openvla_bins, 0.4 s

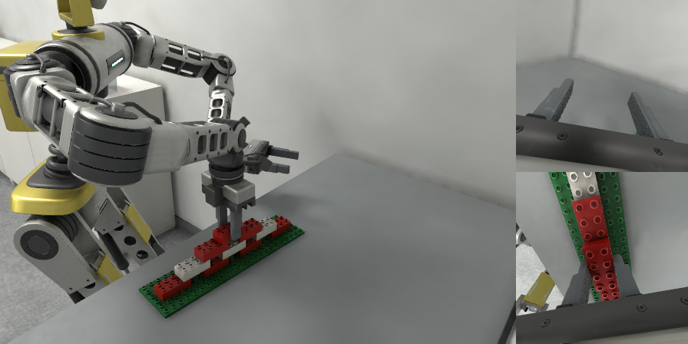R -60 119 841, 0 89 46, 69 33 -64, 31. L 80 -26 1026, 94 17 -30, -34 43 -84, 76. Base. Camera 570, 1 -89 -46

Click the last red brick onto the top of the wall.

129 122 126 128 128 128 1 135 100 128 128 128 128 177 128 128 128
